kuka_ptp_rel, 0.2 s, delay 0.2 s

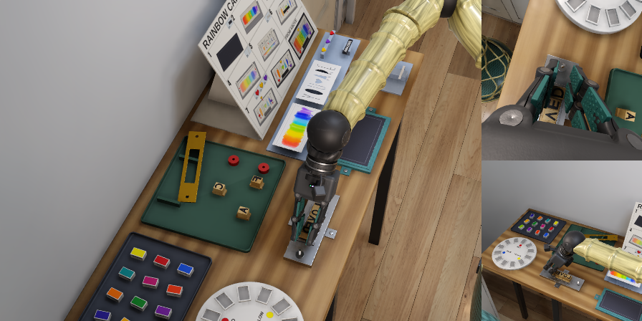R joints 106 32 83 122 108 55 -13, 548 121 59, -6 49 -87, 99 16 2, 21. Torso joints 475. Camera 130 1000 1472, 35 -53 -77, -86 -52 -3

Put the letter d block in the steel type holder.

PTP_REL {A1 -0.19, A2 0.14, A3 -0.19, A4 0.11, A5 -0.26, A6 -0.15, A7 -0.08}
GRIP(11.2)
